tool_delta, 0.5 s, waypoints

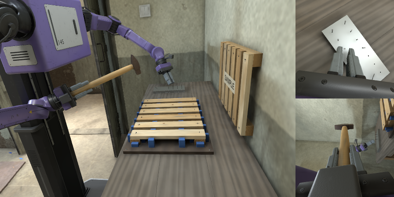R -276 217 753, 89 -25 38, 27 96 -1, 25. L 111 347 1130, 33 83 -44, -80 0 -60, 13. Base. Camera 1193, -4 36 93, 100 10 0

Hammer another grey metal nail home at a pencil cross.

R500499501503500500475 L496500512500498500500 B500500500
